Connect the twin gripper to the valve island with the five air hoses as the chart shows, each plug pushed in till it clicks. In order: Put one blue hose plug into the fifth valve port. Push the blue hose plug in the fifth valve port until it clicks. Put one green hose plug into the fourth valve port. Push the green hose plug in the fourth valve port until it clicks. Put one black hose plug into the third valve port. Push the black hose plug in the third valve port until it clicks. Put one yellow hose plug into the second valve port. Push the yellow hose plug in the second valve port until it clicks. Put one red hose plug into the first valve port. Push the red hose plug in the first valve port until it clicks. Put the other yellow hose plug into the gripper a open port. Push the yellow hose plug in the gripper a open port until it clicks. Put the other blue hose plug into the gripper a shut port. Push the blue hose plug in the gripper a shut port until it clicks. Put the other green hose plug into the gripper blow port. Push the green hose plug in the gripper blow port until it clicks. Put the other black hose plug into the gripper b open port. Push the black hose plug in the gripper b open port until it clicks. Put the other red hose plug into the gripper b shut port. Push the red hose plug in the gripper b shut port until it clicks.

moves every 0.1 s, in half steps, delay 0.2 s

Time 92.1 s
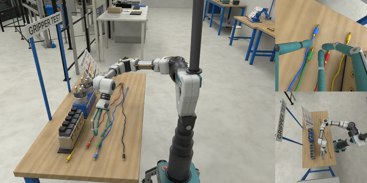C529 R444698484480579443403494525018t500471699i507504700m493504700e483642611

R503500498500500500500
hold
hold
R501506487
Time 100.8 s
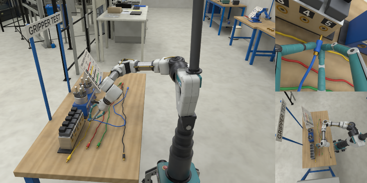C529 R425708534441579518522494597005t500481697i504502700m498503699e482644609

hold
R503498498
hold
R496498501502498499500
R487498502501494497500
R479498502
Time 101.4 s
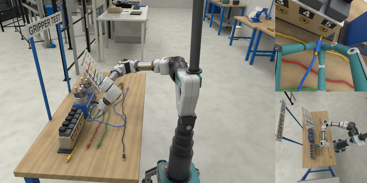C529 R425708534441579518522494597005t500481697i504502700m498503699e482644609

R479498502
R479496502500498500500
R481496501
R482496502
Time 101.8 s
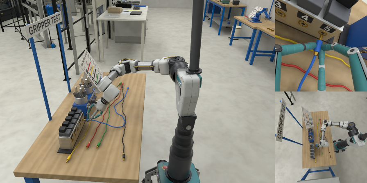C529 R422708534442580516519494598005t500481697i504502700m498503699e483644609

R483498499
R486496500t500529489i459477473m539476474
Rt500533487i454474468m544473469
Rt500537484i450471462m549471463
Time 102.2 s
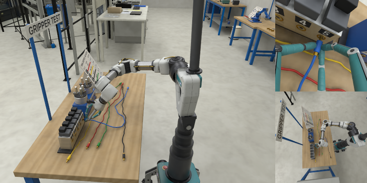C529 R419708535442580516519494598005t500481697i504502700m497503699e482644609

R497498499t500540482i447470459m551469460
hold
hold
hold
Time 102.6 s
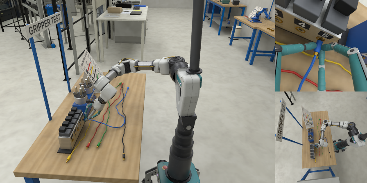C529 R418708535442580516518494598004t500482697i504502700m498503699e482643609

Rt500492500i500500498m498500499
Rt500488500i504503500m495501500
Rt500486500
Rt500493501
Rt500501502
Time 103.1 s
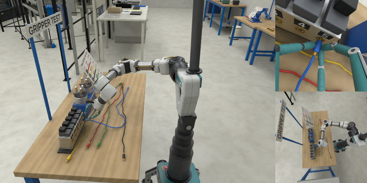C529 R418708535442580516519494598011t500476696i505502699m495503699e482643609

Rt500504502
hold
hold
Rt500500501
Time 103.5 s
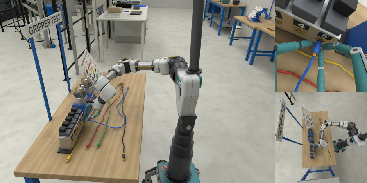C529 R417708535442580516519494598018t500471698i507505699m493504699e482643609

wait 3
R511498498501500504500t500503500
R518500498501500509500t500505500
R527500497504498514500t500505500
R531502496504498517500t500505500
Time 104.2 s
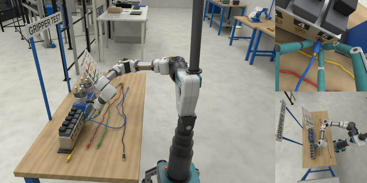C529 R418708535441579516519494598016t500474700i507505699m493504699e482643609

R531502496504498517500t500506500
R528502496504498517500t500503499i496497499m503498499
R521502496504498517500t500506497i490494496m509495496
R517502493506498516500t500512496i485491493m515492494
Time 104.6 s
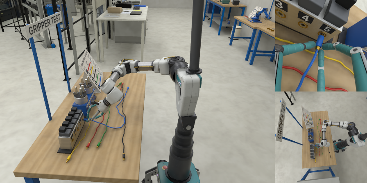C529 R423708534433572517518494598011t500480700i507504699m493504699e483645610

R512500492504500514500t500512497i485492493m516492494
R512500492503500512500t500497502i503504502m497504502
Rt500501500i496501500m504500499
Rt500507498i489496496m511495496
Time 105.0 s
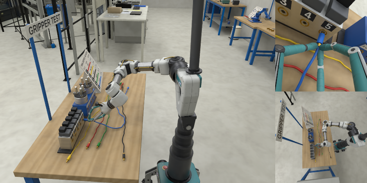C529 R424708534427566518518493598003t500485698i504499698m496501698e483646609

Rt500512496i482491492m517490492
R501498497m516491493
R494498499e501492504
R486496500
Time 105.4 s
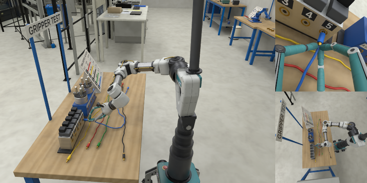C529 R425708534426564518518493598002t500485698i503500698m496501698e483647608

R478496503
R472496504501500502500
R466496506
R461494507t500510497
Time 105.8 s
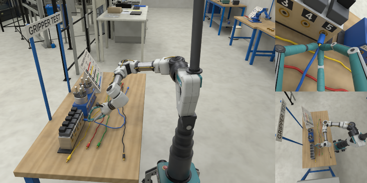C529 R423708534426565518518493598002t500486698i503500698m495501699e482645608

R459494508
R456494510
R459496510
hold
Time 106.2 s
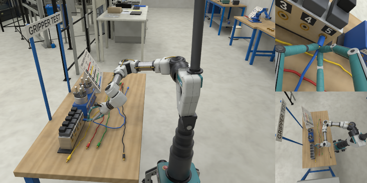C529 R420708534426565518517493598001t500487697i499501696m493501700e483645608

R475500509
R484500508
R496502505
R506502501
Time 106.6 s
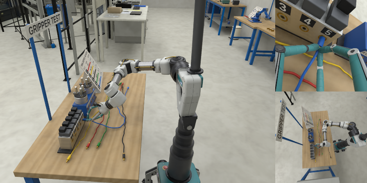C529 R420708534426565517516493598002t500488696i498501696m492501700e483645609

R513504498
R519504497
Rt500508498i490493496
Rt500506499i491494497m518494493
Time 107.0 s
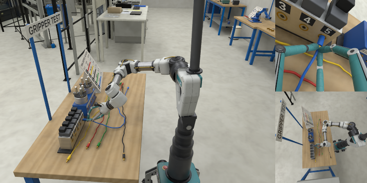C529 R421708534425564518517493598002t500488697i498500696m492501700e483645609

Rt500508498i489493496m519493492
Rt500509497i488492495m521492491
R509502496t500510497i487492494
hold
Rt500493501i507504502m500504499
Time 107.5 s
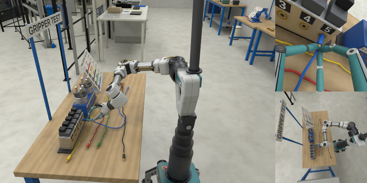C529 R422708534425564518518493598001t500487698i499500697m492500700e482646608

hold
Rt500493501i507504502
Rt500493501i503502501
Rt500493501
Rt500493500
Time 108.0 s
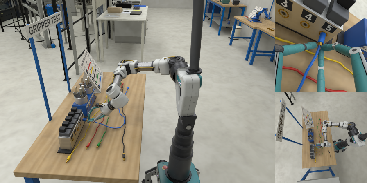C529 R423709533425564518518493598010t500481699i506503699m493504699e482646608

Rt500495500
hold
hold
hold
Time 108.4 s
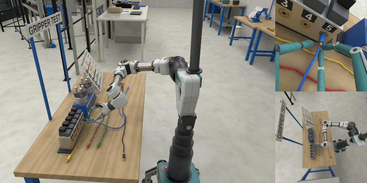C529 R423709533425564518518493598018t500471699i507504699m492504699e482646608

R506484498
R513468498500498500500
R528448498500492500500
R539440498502484499500
R545442492502472496500
